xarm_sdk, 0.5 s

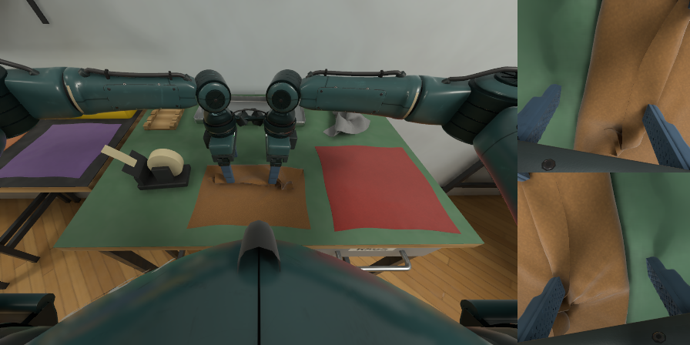R 445 -35 849, -1 7 -100, 100 1 -1, 84. L 449 74 848, 0 -7 -100, -100 0 0, 84. Base. Head 0 50. Camera 106 0 1226, 64 0 -77, 0 -100 0
right.set_servo_cartesian([445.2, -34.5, 849.2, -179.7, -3.9, 90.4])
right.set_gripper_position(650)
left.set_servo_cartesian([448.7, 74.1, 848.4, -179.8, -3.9, -90.1])
left.set_gripper_position(650)
base.move(0.0, 0.0, 0.0)
head.move(0.1, 50.0)

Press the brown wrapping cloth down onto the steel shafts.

right.set_servo_cartesian([435.2, -35.2, 846.2, -179.6, -3.9, 89.8])
right.set_gripper_position(723)
left.set_servo_cartesian([440.0, 74.6, 844.9, -179.3, -3.9, -90.6])
left.set_gripper_position(723)
base.move(0.1, 0.3, 0.0)
head.move(0.2, 49.9)
